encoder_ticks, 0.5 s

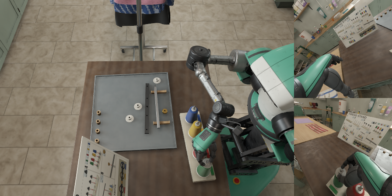R joints 114 13 -76 104 70 -71 90, 452 192 139, -12 47 -87, 96 26 1, 11, tips 16 28 124, 15 64 125, 6 44 65, -10 42 59, -22 40 53. L joints 111 79 -34 87 82 -115 3, 416 503 294, 0 0 -100, -100 0 0, 96, tips 15 12 123, 21 -106 124, 4 -106 125, -13 -107 122, -28 -104 102. Torso joints 143. Base. Camera 730 469 1109, -9 -53 -84, -98 18 -1
3346,2197,1183,3233,2841,1245,3074,11,16,28,124,15,64,125,6,44,65,-10,42,59,-22,40,53,3315,2946,1663,3035,2981,737,2082,96,15,12,123,21,-106,124,4,-106,125,-13,-107,122,-28,-104,102,143,0,0,2048

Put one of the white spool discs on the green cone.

3346,2197,1183,3233,2840,1245,3074,19,15,23,124,14,70,125,6,44,73,-10,40,66,-22,39,58,3315,2945,1663,3035,2981,737,2082,96,15,12,123,21,-106,124,4,-106,125,-13,-107,122,-28,-104,102,143,0,0,2048
